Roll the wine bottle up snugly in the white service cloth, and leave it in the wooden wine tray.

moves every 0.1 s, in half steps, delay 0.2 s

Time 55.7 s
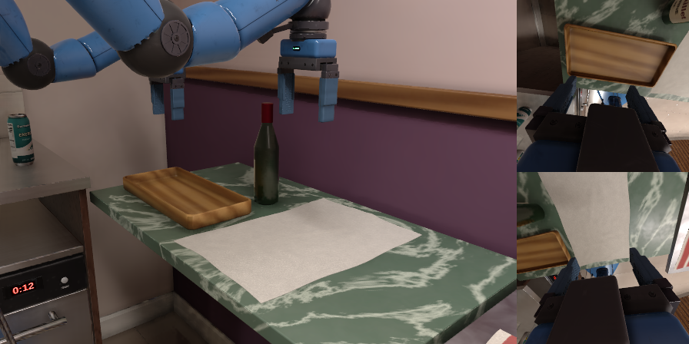C516 R519533450500600500560500420094e465499396 L442545524500600500560500420094e389511470

hold
R498502498500498498500 L498500500
R493504497501494496500 L496500501502500498500
R485510497502486491500 L490504502505500493500
R476516495505478487500 L484504503506502491500
R470520494507472484500 L481504506509502486500
R468522494507470482500 L477506507511502483500
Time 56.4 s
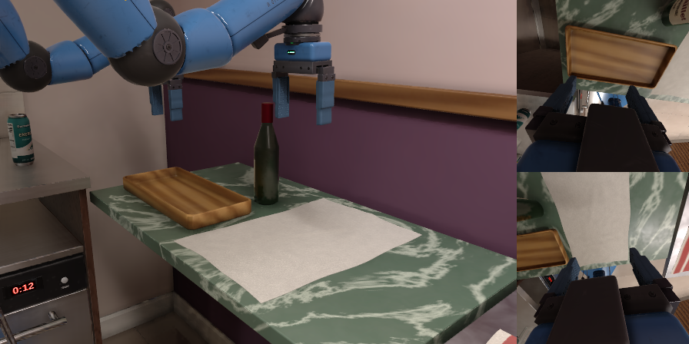C516 R517535450505600501566498425094e463501395 L441546524503600502560500420094e387512469

R469524496505470483500 L473508508512502481500
R469524496505472483500 L473508510512502481500
R468522494505470483500 L475510509512504481500
R468524494505468483496 L475510509512504481500
R466526495503468485500 L475508509512502481500
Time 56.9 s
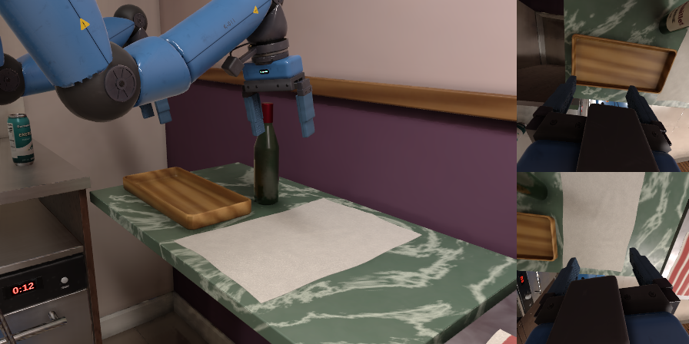C516 R508541448519598510583489446094e451512386 L434548527520597512558498419094e377517462

R462526494502468489492 L475506509512502481500
R460526494500466492500 L475508507512502481500
R460528492498466492488 L475508507512502481500
R458528492497466495500 L475506509512502481500
R458528492496466499494 L475506509512502481500
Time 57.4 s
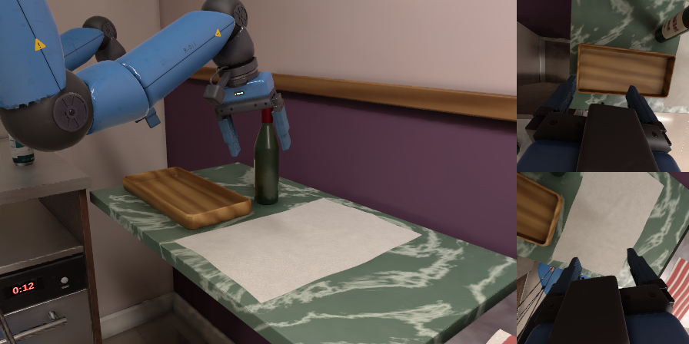C516 R498548447526595519594479475080e439518375 L428550529537590523556498417094e366521452

R458528492494466501500 L475508507512502481500
R460528492490466502493 L475506509512502481500
R459528490488466502500 L473506510512502481500
R459528490490466502494 L473506510512502481500
R459528490490466502500 L475506507512502481500
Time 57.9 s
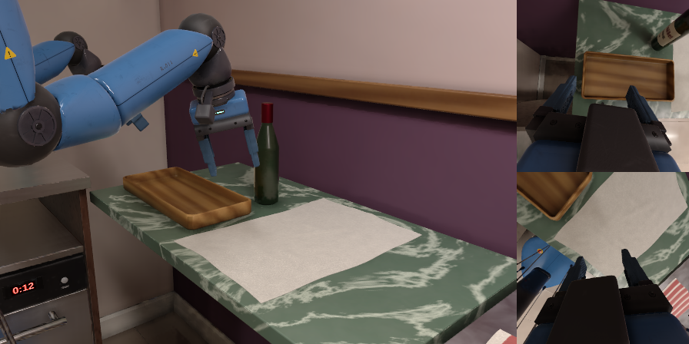C516 R487556445520596521597478508067e433521368 L421552532554578531553497415094e359523442

R461526490489468504493 L475504507514502481500
R461526490489468504500 L473504508514502481500
R459526490488466502494 L473506508512504481500
R459526490488466502500 L475506507510504481500
R459526490489468504493 L475506507512502481500
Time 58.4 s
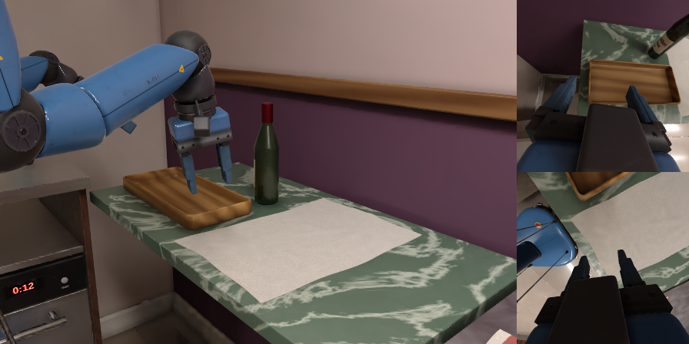C516 R476564442511598516590483540048e430522365 L414553534568563539551498414094e356523434

R461528490491468504500 L473506508512502481500
R461528490490466502493 L471504508512502481500
R459526490488466502500 L475504505511502483500
R461524490489470504500 L480504504509502486500
R469520490493476504500 L484502503506502491500
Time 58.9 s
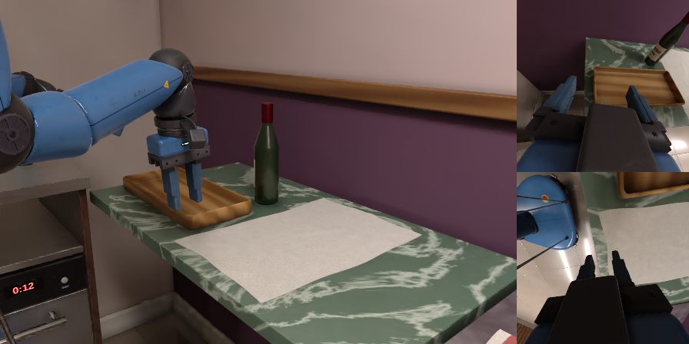C516 R464571439505600508572491568034e427522363 L406555536578545543548499412094e357522431

R478514494496482501500 L490502502503500493500
R489508498496490501500 L496500501
R496502499498498500497 L498500500502500500500
R500500500500500500497
R500500500500500500497
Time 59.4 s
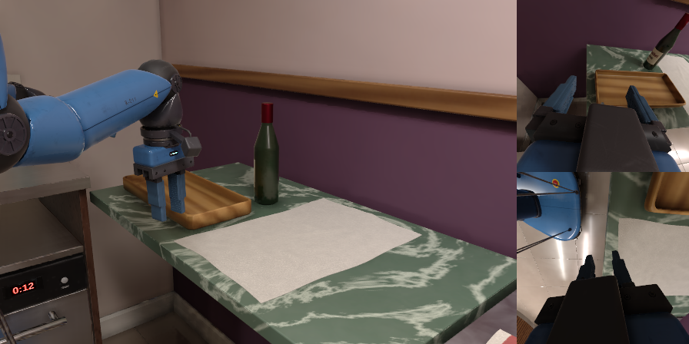C516 R458575438502600502560497580034e426522362 L403555537582538544547500412094e358522432

R500500500500500500497
hold
L500498500
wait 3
B502498497
B508491489
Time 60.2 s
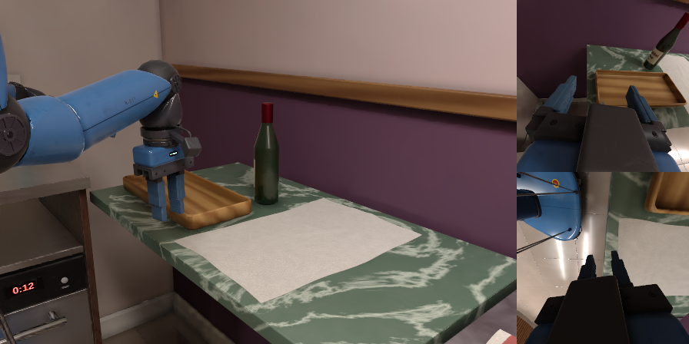C516 R458575438502600503560496580031e426522362 L403555537582537544547500412094e358522432

B516482479
B523474470
B528468462
B532464457
B533462454
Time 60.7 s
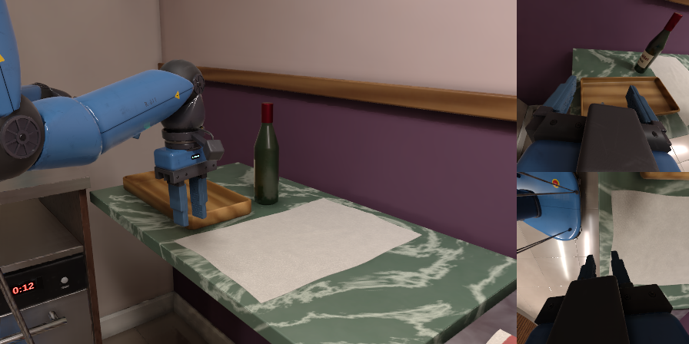C516 R472575429503600502565496576031e434522357 L425555532585537538541500409094e370522431

B532463455
B529466459
R494496499 L494498499 B525471465
B520477472
B513486482
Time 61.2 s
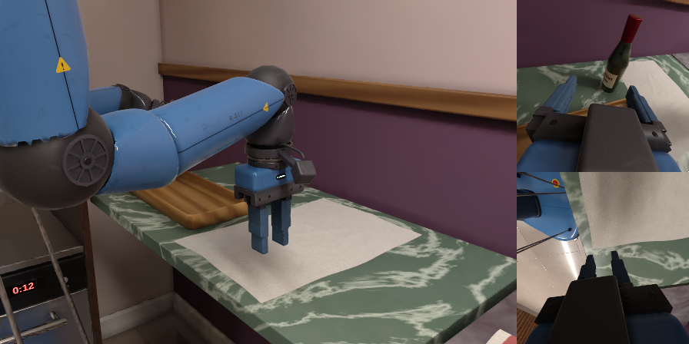C516 R505576405503600502577497564031e455522341 L475555515590538523525500403094e403522424

B505494492
hold
hold
hold
hold
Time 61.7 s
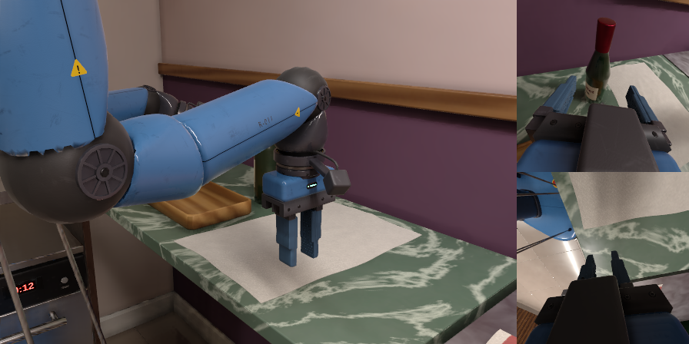C516 R513575398503600502580497560031e461522335 L488555508591538519521500402094e414522421

hold
hold
hold
hold
hold
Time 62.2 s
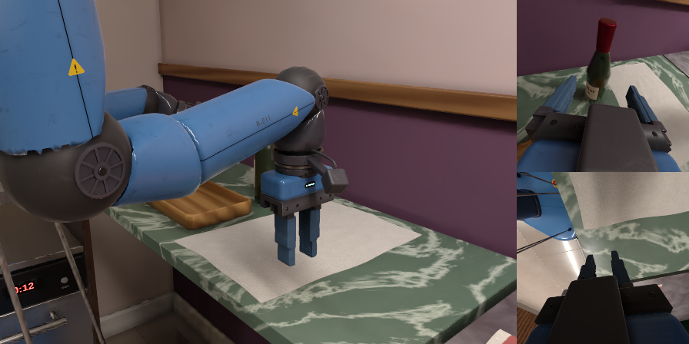C516 R513576398503600502580497560031e461522335 L488555508591538519521500402094e414522421

L505510503
L515526505
L531546510500498500500
L540562514
L542566516
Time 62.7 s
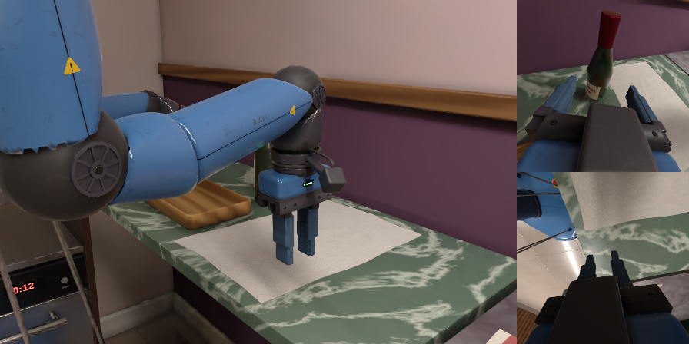C516 R512575398503600502580496560031e461522335 L490559510591537520521500402094e414523422

L542562516500498500500
L540550514
L537536513
L535522509
L527512505
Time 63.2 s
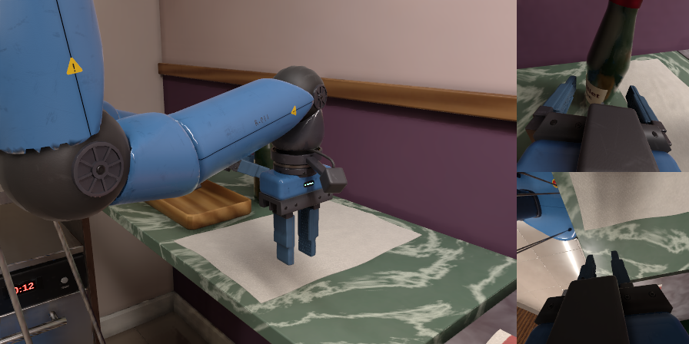C516 R512575398503600502580496560031e461522335 L501575514591537521522500403094e418522433

L515506501
hold
hold
L498498500500500500460
L498498500500500500460
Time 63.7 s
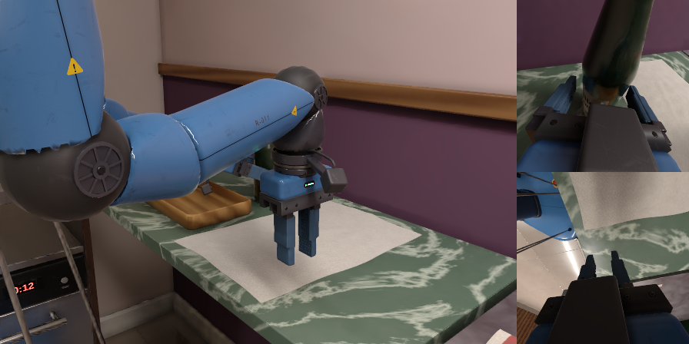C516 R512575398503600502580496560031e461522335 L506578515590537521522500403094e421522438

L500500500500500500460
hold
L500500500500500500460
L500498500500500500473
hold
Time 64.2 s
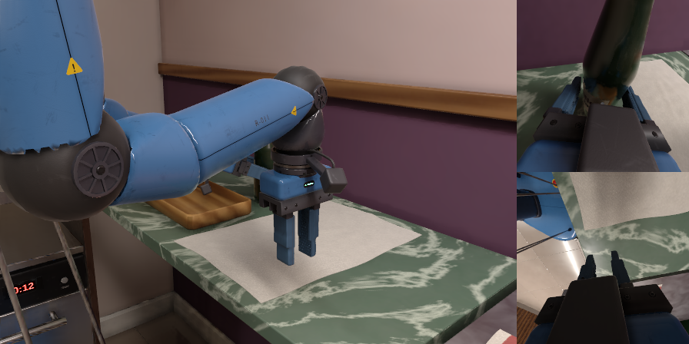C516 R512575398503600502580496560031e461522335 L506578515590537521522500403070e421522438

hold
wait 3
L500486500500500502500
L500470498501504506500
L501448494507508513500
L499436484510510518500
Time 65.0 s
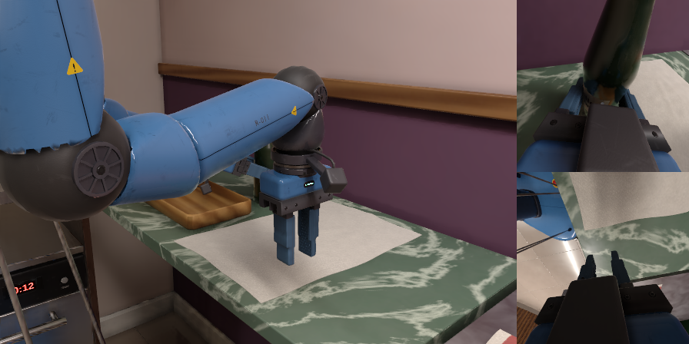C516 R512575398503600502580497560031e461522335 L506578515590538521522500403063e421522437

L500448469511514524500
L500470461514516528500
L502484459514516530500
L504486460512516528500
L504486460512516528500
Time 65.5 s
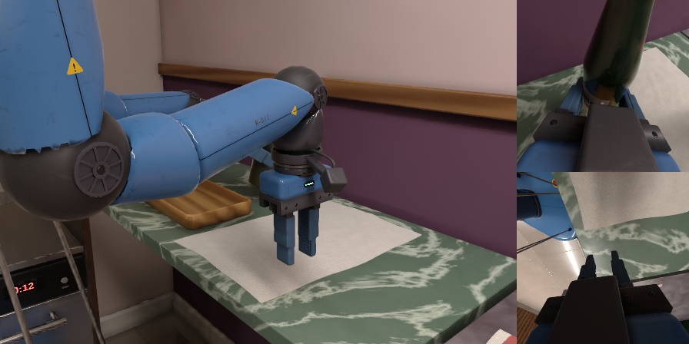C516 R512575398503600502580497560031e461522335 L506566509582555515510512401063e418523432

L502488459512516530500
L499488457512516530500
L499488457512518528500
L502490459514518528500
L502494461514516530500
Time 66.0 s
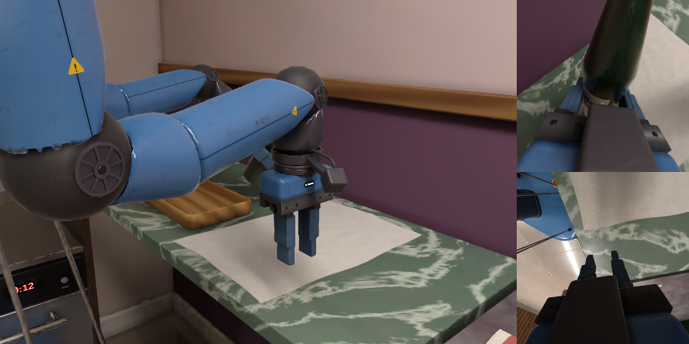C516 R513575398503600502580497560031e461522335 L507564498565575512490524404063e418523429

L500498459512516530500
L500502459512516528500
L500508459512516528500
L500512461512516530500
L500514461512516530500
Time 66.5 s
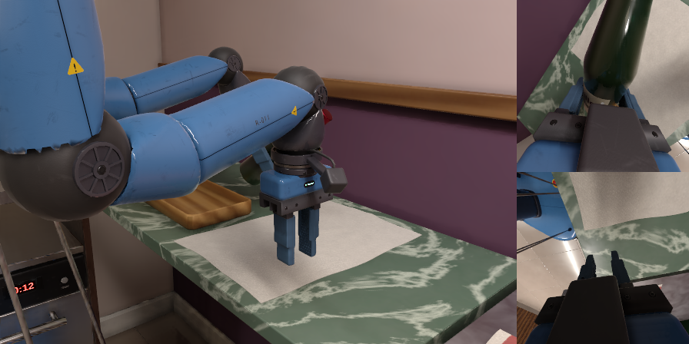C516 R513575398503600502580497560031e461522335 L507564487543589514466530411063e419523430

L500516461512516528500
L498518462510516529500
L501516463512516530500
L501516463512516530500
L500516461512516530500
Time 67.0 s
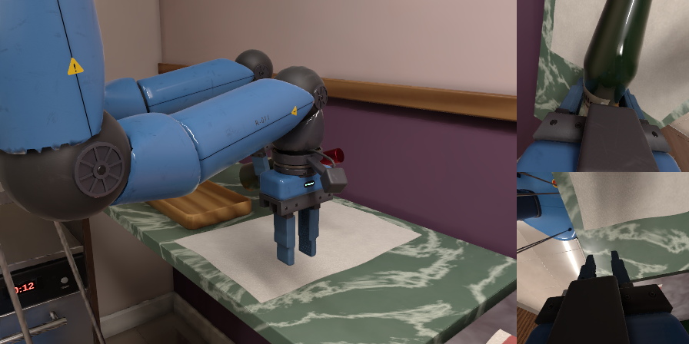C516 R513575398503600502580497560031e461522335 L507570477518596521445527421063e424522431

L498518462512516528500
L499522465510516529500
L499540476509514523500
L499554486508510517500
L497558495504506511500
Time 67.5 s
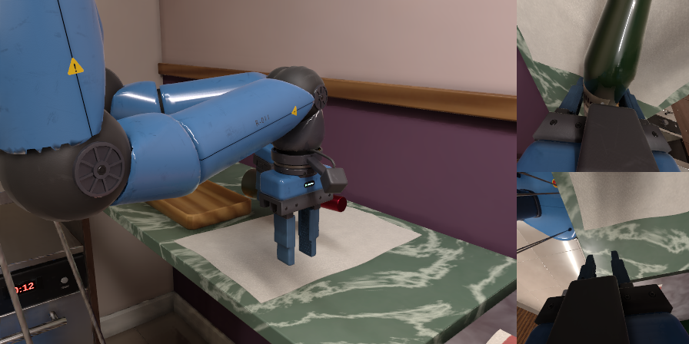C516 R513575398503600502580497560031e461522335 L507577467493595532427517434063e433521431

L500550498501504506500
L498534498
L500518498
L500506498
hold
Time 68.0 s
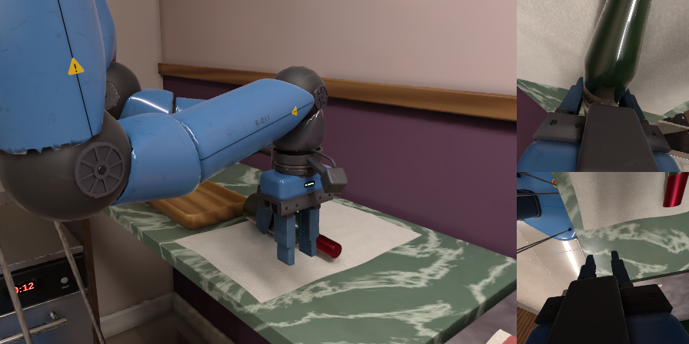C516 R513575398503600502580497560031e461522335 L507591466486592537422512439063e438520431

hold
hold
L500496500500500500500
hold
hold
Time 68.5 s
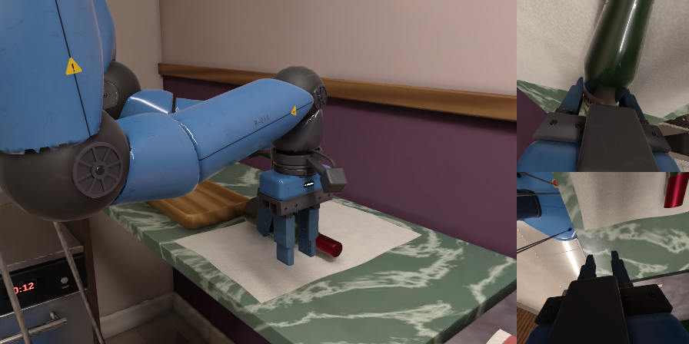C516 R512575398503600502580496560031e461522335 L507592465486592537422513439063e439520431

hold
L500494498
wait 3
L500496500500500500516
L500500500
hold
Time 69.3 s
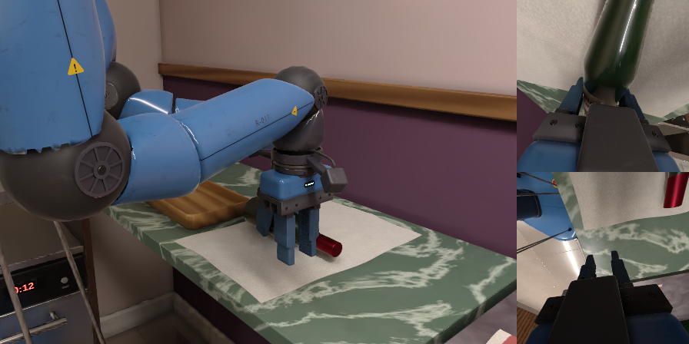C516 R513575398503600502580497560031e461522335 L507592465486592537422513439063e438520431

hold
hold
hold
hold
R498500502 L498494498
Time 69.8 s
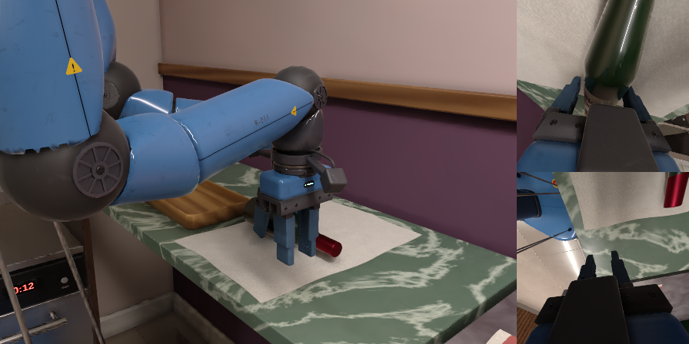C516 R512575398503600502580496560031e461522335 L507592465486592537422513439079e439520431

R495502505 L498486498
R490504510 L496468499
R483508516 L495442497500500500491
R477512525498500502500 L479438488494500499500
R470516533 L452454475487500497477
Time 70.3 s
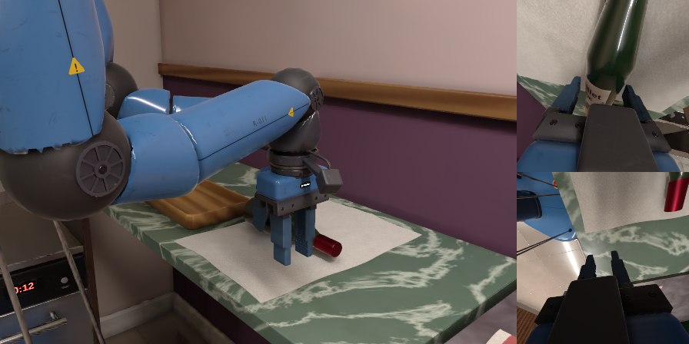C516 R511576400503600502580497560031e461522335 L507587465486592537422513439079e437520431

R465518538498498502500 L430476468480500492500
R459520541 L414496461474502491486
R459520541 L407508456472502492500
R465524536500500502500 L407510456471502490490
R473530528 L416516458474502491500
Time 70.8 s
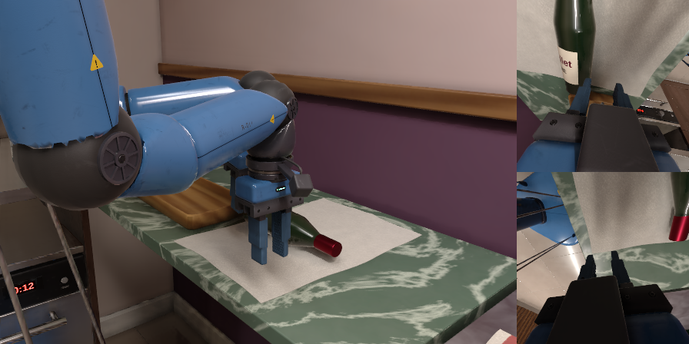C516 R502581410501600500579499561031e462521339 L490578457492598520422507438043e420523428

R482536520500498502500 L426526460478500492500
R490538510 L447542472485500495500
R497534505 L473556487491500498500
R500526502 L491554496
R500516500 L500540498
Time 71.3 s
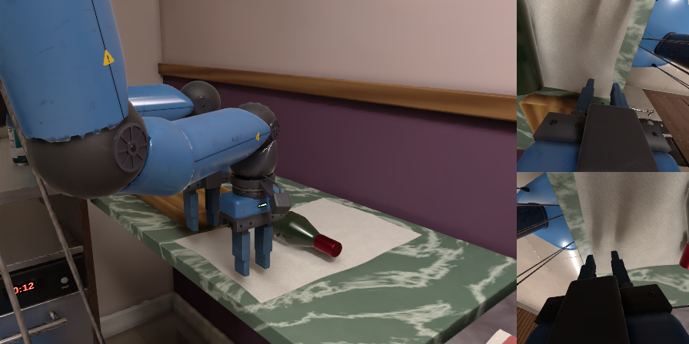C516 R496591415500600500579500562031e462521344 L471586448500600501421500438033e397520421

R500508500 L502522500
hold
hold
hold
hold
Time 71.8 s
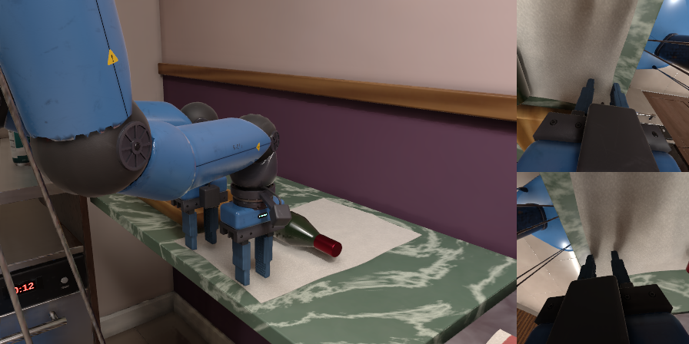C516 R496594416500600500579500562031e463521344 L471594447500600500421500438033e397520421

R500502498 L500502500
R497510496 L502512502
R495516497 L504520501
R498516498 L502522500
R500514500 L500520498500502498497
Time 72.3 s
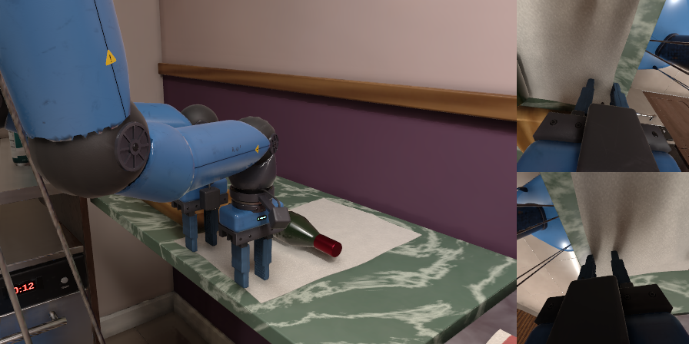C516 R496595415500600500579500562031e463521344 L471596447500600500421500438033e397521421

L500518498498502498496
R500510498 L500512500498500500509
R500508498 L500510502
R500508500498500500490 L500510502500500500490
R502508502 L503510504
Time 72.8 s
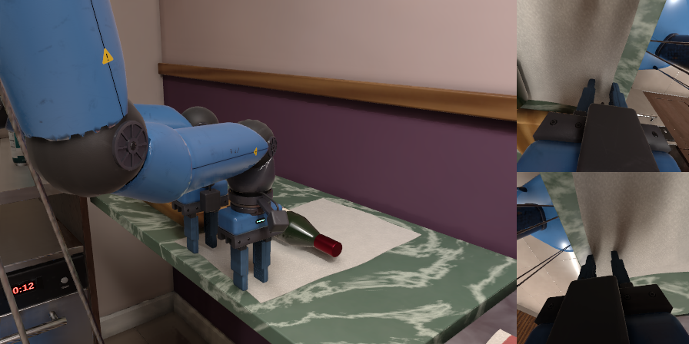C516 R496596415500600500579500562031e463520345 L471596447500600500421500439029e398521421

R507506505500500500490 L507510507500498500490
R509506506 L510508508500498500490
R512506508500502500490 L510508508500500500490
R512506508500502500490 L510510508500500500490
R509506506500500500490 L508510509500500500490
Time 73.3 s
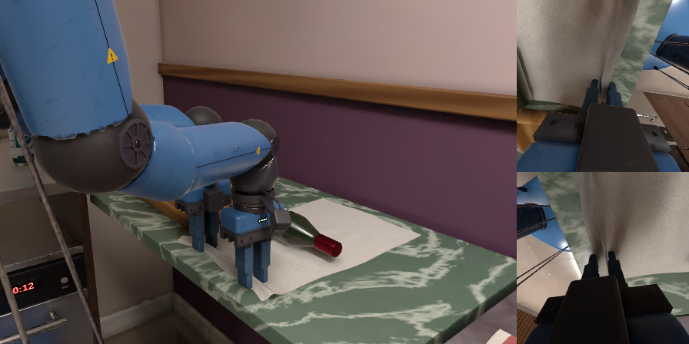C516 R497596416500600500579500562021e463520346 L473596448500600500421500439019e400521421

R507506505500500500490 L505508505500500500490
R504504501500500500491 L500508502500500500495
R502504500500500500494 L500508502
hold
hold
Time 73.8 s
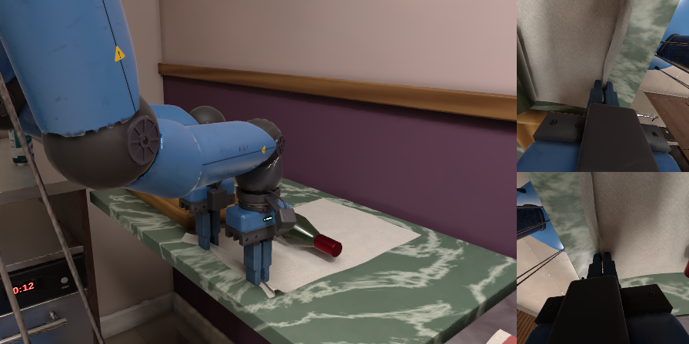C516 R498596417500600500579500561002e464520347 L474596449500600500421500439005e401521422

hold
hold
R505494505 L505496505500500498500
R515478511502500498500 L513482512502500498500
R527452521503500495500 L524454519503500495500
R539432531505498493500 L534430528505500495500
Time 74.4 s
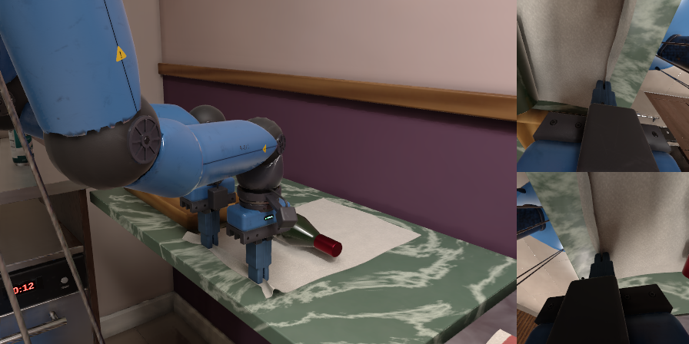C516 R499595418500600500579500561002e465520347 L475595450501600500421501439002e401521422

R551424540505498493500 L549424539507500493500
R561428547505500493500 L559428547507500493500
R571442555505500493500 L571442555505500493500
R576458560505500493500 L576458560505500495500
R575482558 L573484558504500497500
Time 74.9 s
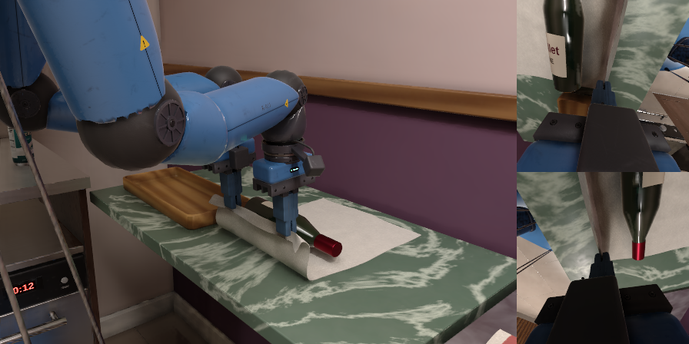C516 R512577428507600505578492562002e469517354 L488577460507600505421509439002e409522424

R569506555502500498500 L568508553
R558524545 L558524545
R546532535500500500500 L546532535500500500500
R532534526498500502500 L532534524
R520534516 L520532516498498502500
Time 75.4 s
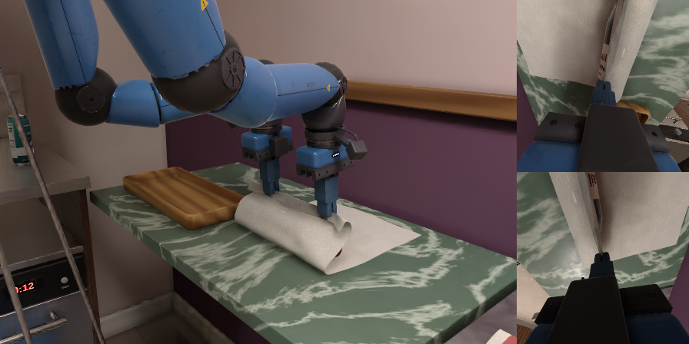C516 R531577443509599506578489561002e482506371 L506577475509599506421511439002e428522434

R510530508500500502500 L510528508
R503520504500500502516 L503520504498500500516
R502506502 L502506502
R502494502500500500532 L502494502500500500532
R505482503 L504484501
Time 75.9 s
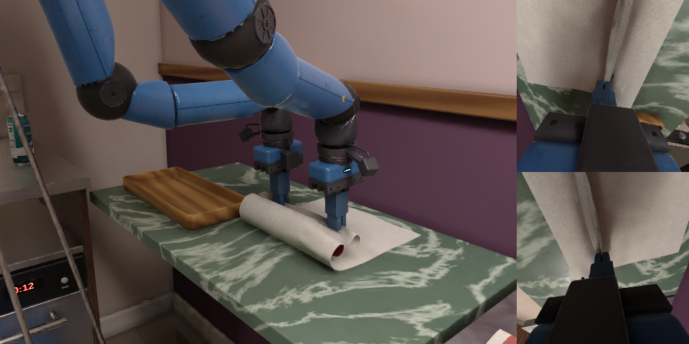C516 R535584446507600505578492562002e490495381 L510584478507600505422509439002e435520438

R503476504 L505476503
R500472502 L500472502
R499468496 L495468497502500500500
R505462483501500496500 L489464488505500495500
R512458467505500493500 L483466475510500488497
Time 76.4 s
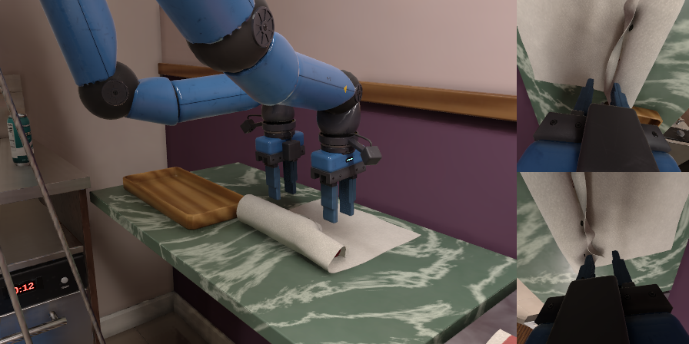C516 R536578447507600505578491562034e490496380 L511579478507600505422509439034e436520438

R516466439505500493500 L471482451513500485500
R519474416505500493500 L465500428514500481500
R519484404505500495500 L463512420516500478500
R519490402504500497500 L465514419516502480495
R519492402502500498500 L467512427513500483500
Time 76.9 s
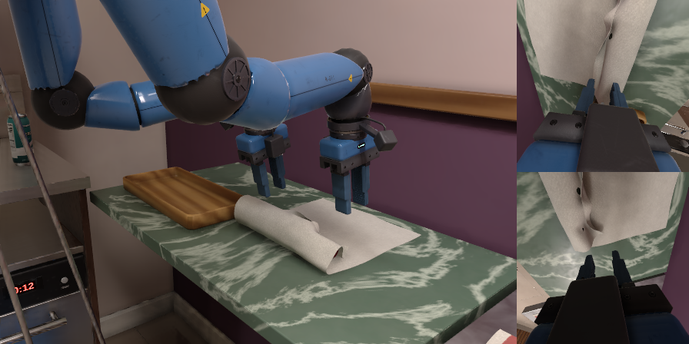C516 R540569432512599510578484561034e484508366 L504574466520597516424526440031e421523429

R517494407501500496500 L471512439511500483500
R517494415501500496500 L481508457508500488500
R515494423 L488504474505500493500
R511496445500500498500 L496502489
R508498468
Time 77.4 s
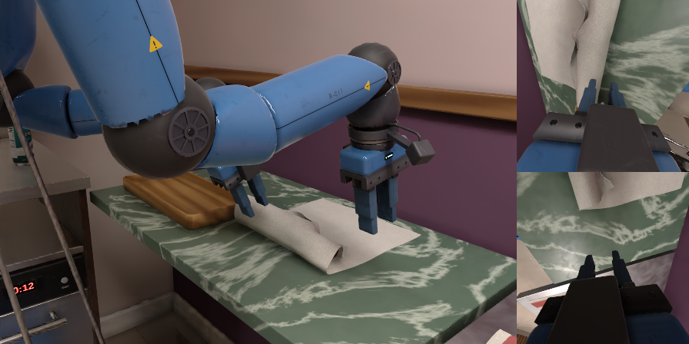C516 R544567407516598512577480561034e477517348 L497577450534590527429543444026e399521425

R503500485
hold
hold
hold
L500512500
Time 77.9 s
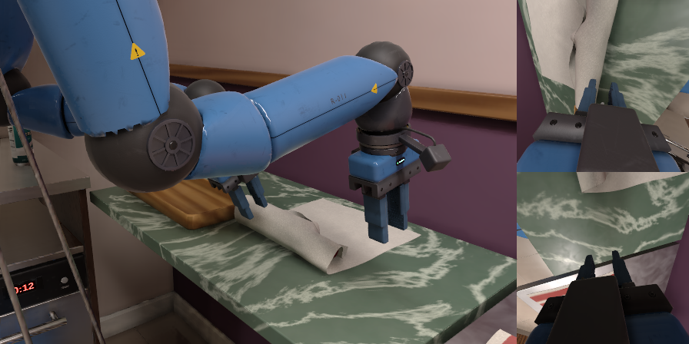C516 R546566400516598512577480561034e475519343 L497577449534590527429544444026e397521425

L500526500
L500546500
L502560500
L505556503
L507540507
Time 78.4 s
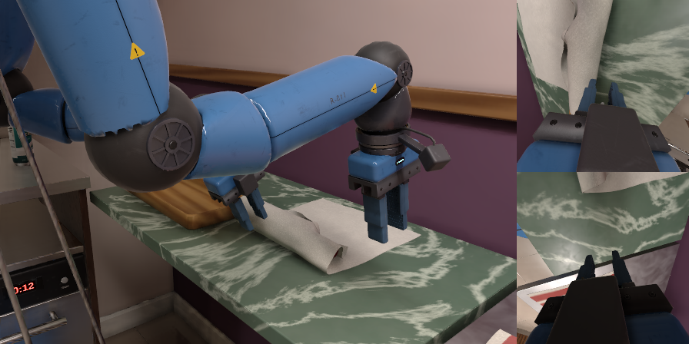C516 R546566400516598512577480561034e475519343 L497585449534590527429543444026e398521426

L512512510
L517488511
L524474519
L534470528
L544472534
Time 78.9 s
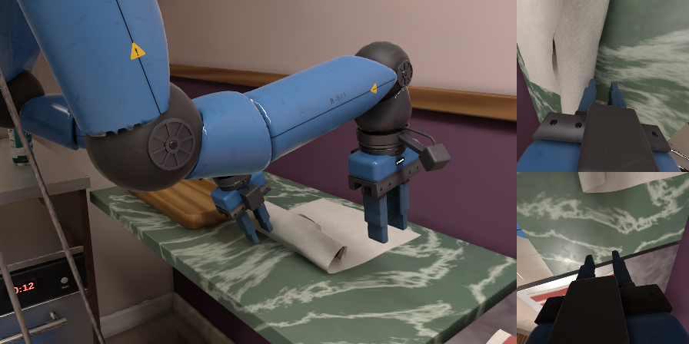C516 R546566400516598512577480561034e475519343 L500590452534590527429543444026e402522426

L549476539
L551482540
L554484542
L554484542
L551484540
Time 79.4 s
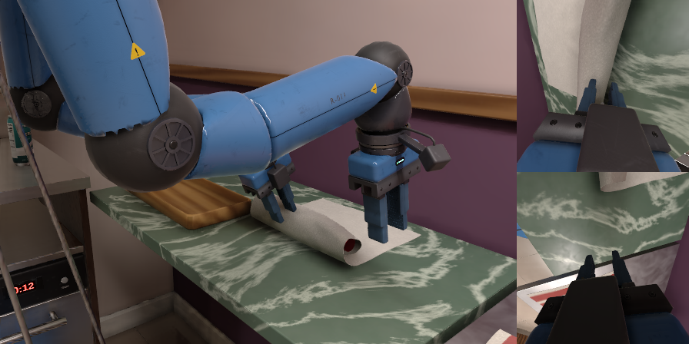C516 R546566400516598512577480561034e475519343 L513583462534590527429543444026e414523427

L551484540
L554486542502500498497
L554490544
L552496542500500500500
L544502536
